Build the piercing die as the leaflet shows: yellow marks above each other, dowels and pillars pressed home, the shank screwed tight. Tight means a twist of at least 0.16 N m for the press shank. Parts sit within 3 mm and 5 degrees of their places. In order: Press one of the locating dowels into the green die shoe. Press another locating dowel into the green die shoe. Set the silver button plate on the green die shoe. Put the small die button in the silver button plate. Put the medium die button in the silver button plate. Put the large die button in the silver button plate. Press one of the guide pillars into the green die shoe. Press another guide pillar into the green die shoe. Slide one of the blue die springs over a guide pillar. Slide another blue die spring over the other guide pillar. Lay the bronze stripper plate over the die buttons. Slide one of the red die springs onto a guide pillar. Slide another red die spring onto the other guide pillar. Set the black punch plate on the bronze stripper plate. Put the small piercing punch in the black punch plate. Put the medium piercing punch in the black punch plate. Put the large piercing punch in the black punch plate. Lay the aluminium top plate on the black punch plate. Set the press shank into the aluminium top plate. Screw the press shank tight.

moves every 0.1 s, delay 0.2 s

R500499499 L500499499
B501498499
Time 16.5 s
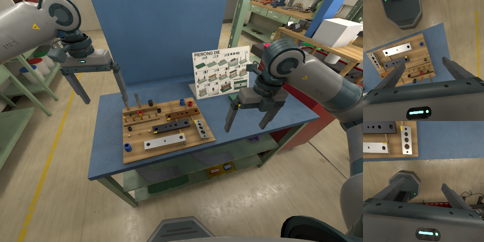C549 R561608331500600500599500510128e635577312 L431589350500600500401500490128e364544302 E494548

B503492498
B507484496
B510475493
B514468491
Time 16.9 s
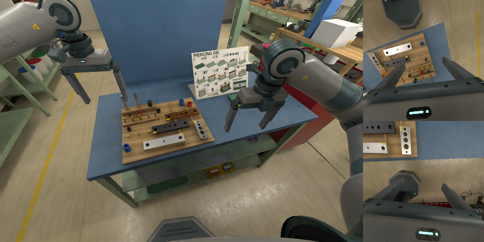C549 R561608332500600500599500510128e636577312 L431589350500600500401500490128e366544303 E494548

B517460489
B519454487
B521448485
B523443484
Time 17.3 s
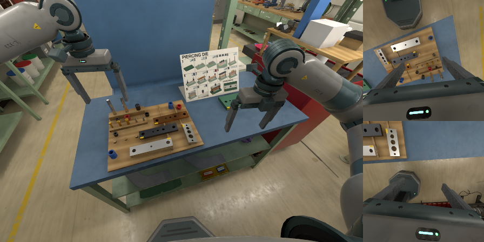C549 R561608331500600500599500510128e632577311 L431589350500600500401500490128e362544300 E494548

B525439483
B526436482
B527434481
B527432481
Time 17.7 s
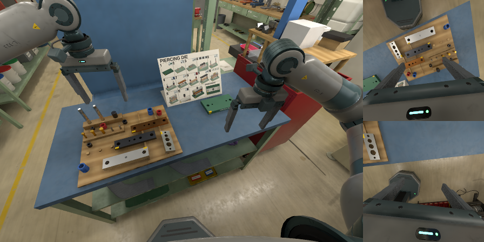C549 R561608331500600500599500510128e635577312 L431589350500600500401500490128e365544302 E494548

B528432481
R500499498 B527434482
B526436482
B525439483
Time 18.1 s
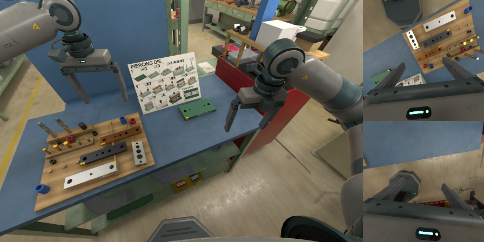C549 R561608331500600500599500510128e634576311 L431589350500600500401500490128e364544302 E494548

B524443484
B521448485
B519454487
B516461489
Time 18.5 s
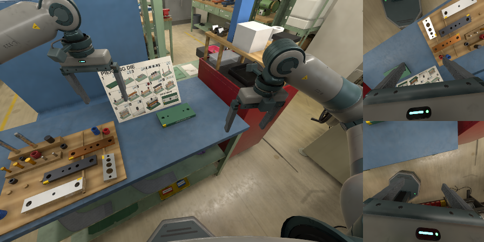C549 R560608331500600500599500510128e634576311 L431589350500600500401500490128e364544301 E494548

B513468491
B510475493
B507483495
B504492497
